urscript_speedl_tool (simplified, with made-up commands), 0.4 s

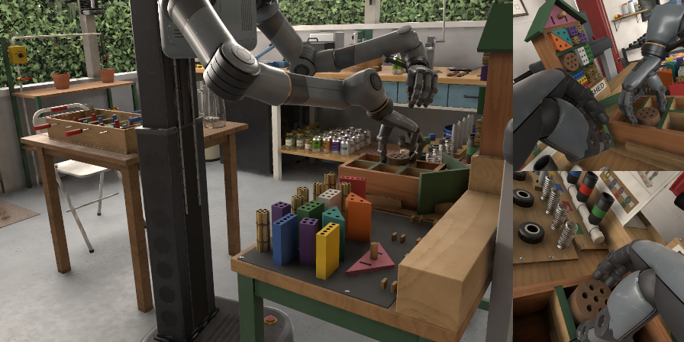R 352 340 1200, 2 99 12, 99 -4 14, 59, tips 16 10 124, 27 86 125, 6 85 125, -13 42 60. L 438 230 1365, -27 85 -46, -19 42 89, 10, tips 17 -34 123, 25 -60 124, 6 -60 125, -14 -60 121. Base. Camera 441, -1 29 96, 100 3 0

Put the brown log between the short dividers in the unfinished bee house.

right: speedl(in_tool([-0.001, -0.004, -0.039, 0.00, 0.00, 0.00]), a=5)
right: rq_move(88)
right: set_thumb([0.000, -0.003, 0.000])
right: set_index([0.000, 0.000, 0.000])
right: set_middle([0.000, 0.000, 0.000])
right: set_ring([0.000, 0.000, 0.003])
left: speedl(in_tool([0.000, 0.000, 0.000, 0.00, 0.00, 0.00]), a=5)
left: rq_move(230)
left: set_thumb([0.000, 0.000, 0.000])
left: set_index([0.000, 0.000, 0.000])
left: set_middle([0.000, 0.000, 0.000])
left: set_ring([0.000, 0.000, 0.000])
set_base([0.000, 0.000, 0.000])
